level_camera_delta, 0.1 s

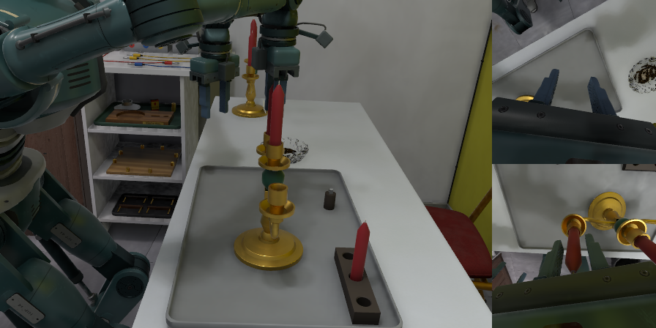R 63 268 855, 0 100 1, 25 1 -97, 36. L -59 328 1016, 0 100 0, 66 0 75, 48. Base. Camera 519, 1 41 91, 100 -4 0

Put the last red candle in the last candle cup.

R500500500500500500504 L500500500
